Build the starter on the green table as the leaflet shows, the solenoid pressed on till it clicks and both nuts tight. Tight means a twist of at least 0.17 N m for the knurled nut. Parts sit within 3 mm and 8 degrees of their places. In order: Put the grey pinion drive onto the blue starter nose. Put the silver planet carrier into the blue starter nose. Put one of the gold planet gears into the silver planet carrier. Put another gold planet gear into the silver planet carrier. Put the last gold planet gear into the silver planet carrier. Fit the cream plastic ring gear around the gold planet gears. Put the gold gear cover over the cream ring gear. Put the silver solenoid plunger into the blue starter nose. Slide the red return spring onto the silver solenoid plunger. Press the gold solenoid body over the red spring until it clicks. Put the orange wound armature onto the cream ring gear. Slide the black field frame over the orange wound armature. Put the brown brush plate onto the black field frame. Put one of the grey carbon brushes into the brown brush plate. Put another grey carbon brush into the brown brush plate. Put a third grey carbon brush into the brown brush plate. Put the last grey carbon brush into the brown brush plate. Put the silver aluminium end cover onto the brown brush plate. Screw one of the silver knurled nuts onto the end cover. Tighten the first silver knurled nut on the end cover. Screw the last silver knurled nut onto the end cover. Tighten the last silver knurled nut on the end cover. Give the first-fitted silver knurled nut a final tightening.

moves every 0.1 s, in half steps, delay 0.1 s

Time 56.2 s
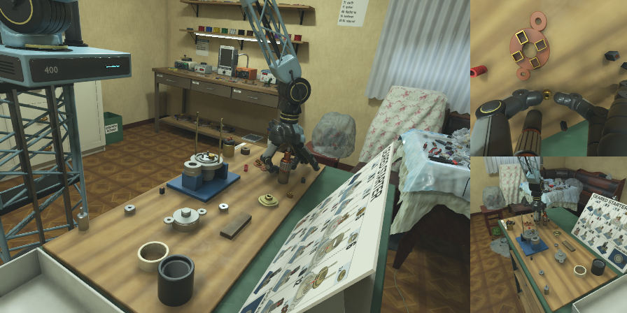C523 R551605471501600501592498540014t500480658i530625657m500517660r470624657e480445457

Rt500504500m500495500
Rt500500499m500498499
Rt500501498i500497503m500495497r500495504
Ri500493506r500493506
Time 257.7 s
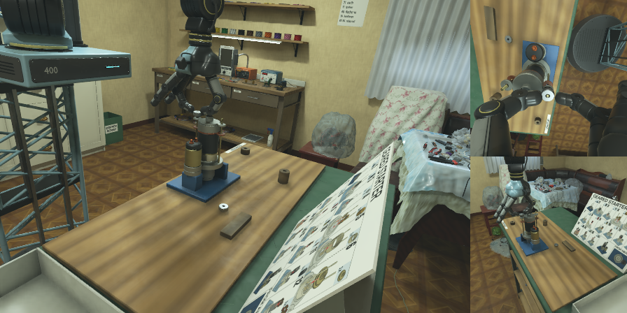C523 R480555447500600500409500541021t500477658i530624657m500521660r470622660e415405396

Rt500499500m500495500r500503497
Rt500500499m500499499
Rt500502499i500497503m500496498r500501499
R501502498500512500500t500503499i500493506r500499501
R500500500500548500500t500504499m500496498r500497502
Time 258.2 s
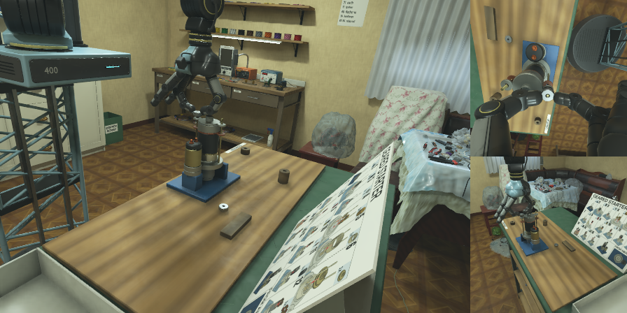C523 R480555447500600500409500542018t500477658i530623658m500518660r470620661e415405396

R500500500500582500500i500494505r500497502
R501500503500600500500i500494505r500497502
R502500501500602500500i500494504r500494504e507470554
R502500501500602500500i500497502r500493505
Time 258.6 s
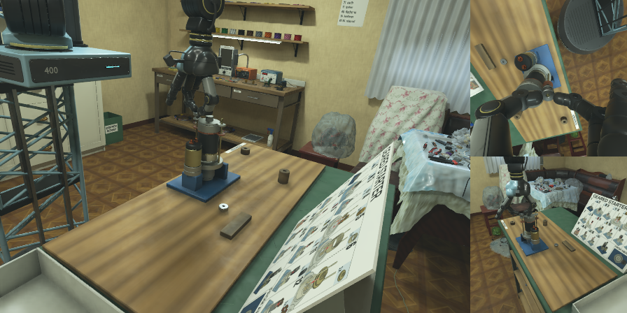C523 R481555447500600500446500584017t500478658i530616665m500518660r470616664e416399404

R502500501501604498500
R502500501501606498500i500497502r500495503
R502500501500606500500
R502500501500606500500
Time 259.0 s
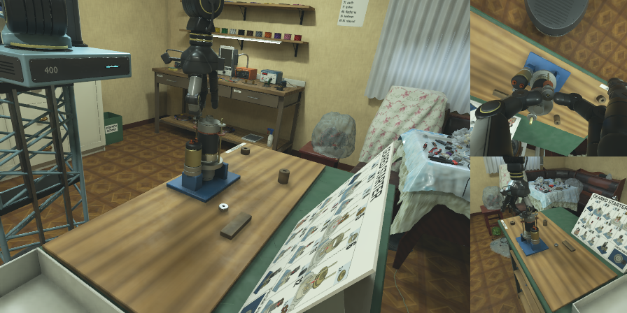C523 R481555447500600500528500596017t500478658i530611668m500518659r470608669e418393419

R502500501500606500500
R502500501501608498500
R502500501501610498500t500504498i500498501m500495499r500499501
R502500501500610500500i500496502m500495498r500496502e507490542
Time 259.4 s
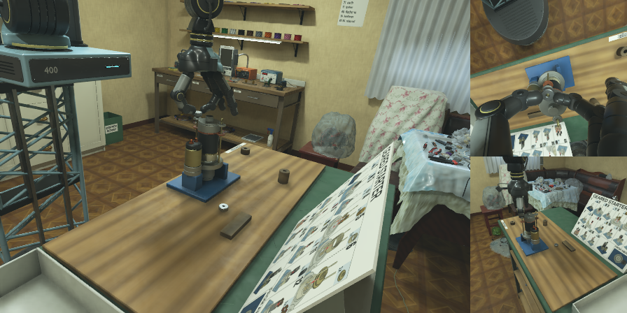C523 R481555446500600500587500549017t500478658i530609669m500518660r470608669e419389430

R502500501500610500500t500505497i500495503m500494497r500493504
R501502498500610500500t500506497i500493504r500492504
R500500500500610500500i500492504r500493504
R500500500500610500500r500494503
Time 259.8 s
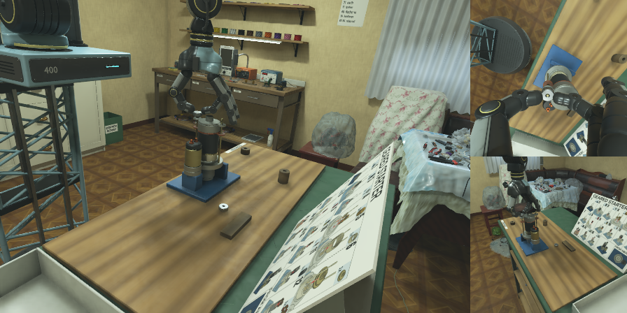C523 R481555446500600500598500482017t500478658i530603672m500518659r470601673e420388436

R500500500501610498500i500494503
R500500500500610500500i500496502r500497501
R500500500500610500500
R500500500500610500500
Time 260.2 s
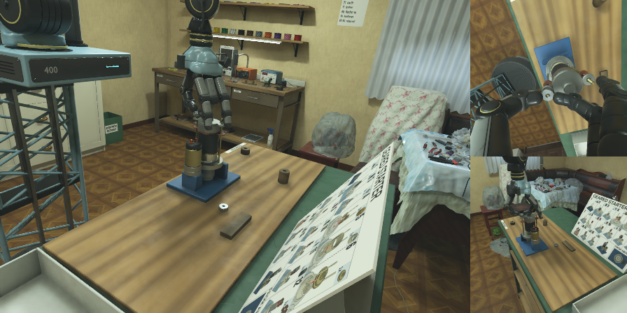C523 R481555446500600500556501417017t500478658i530596676m500518659r470596676e421387445

R500500500500610500500
R500500500500610500500
R500500500500610500500e504500535
R499500502500610500500
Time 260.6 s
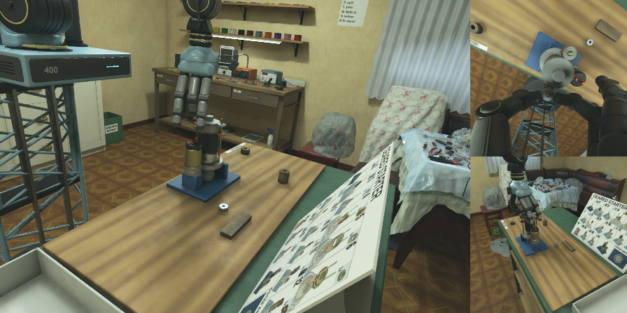C523 R481555446500600501480500402017t500478658i530596676m500518660r470595676e422386453

R500500500500590500500
R500500500500548500500
R500500500500514500500
hold
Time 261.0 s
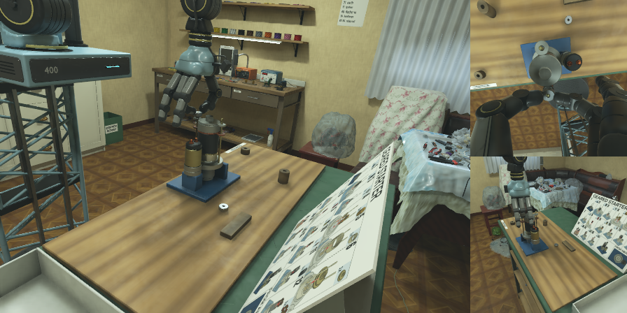C523 R481555446500600500434500425017t500478658i530596676m500518660r470595676e423386459

hold
R500498500t500503499m500496499
Rt500501500m500499500
R500500500t500499500m500501500
R500502500500494500500
R501502498499456502500t500498500m500502500
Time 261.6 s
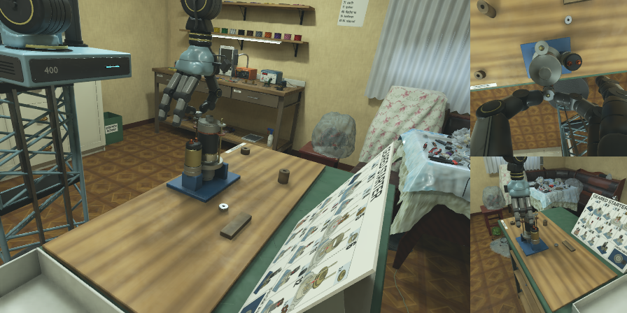C523 R481555446500600500435500424017t500478658i530596676m500519660r470595676e423386459

R501502498499416502500t500498500m500502500
R501500498500394500500t500498500m500502500
R501500498500388500500i500513493r500513493e495500455
R500500500500388500500
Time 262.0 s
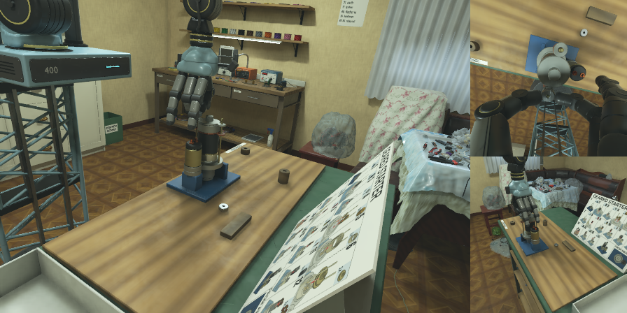C523 R481555446499600500478500402021t500477658i530596676m500521660r470595676e423386455

R502500501500390500500i500517490r500515491
R502500501500390500500i500515490r500513492
R502500501500390500500i500512491r500511493
R500500500500390500500i500509493r500509494
